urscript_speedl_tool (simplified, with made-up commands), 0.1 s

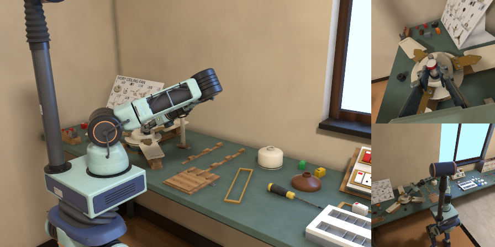R -198 569 1681, -63 52 58, 68 0 74, 24. Base. Camera 689, -1 31 95, 100 3 0

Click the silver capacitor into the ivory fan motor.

speedl(in_tool([-0.002, 0.000, 0.004, 0.00, 0.00, 0.00]), a=5)
rq_move(180)
set_base([0.000, 0.000, 0.00])
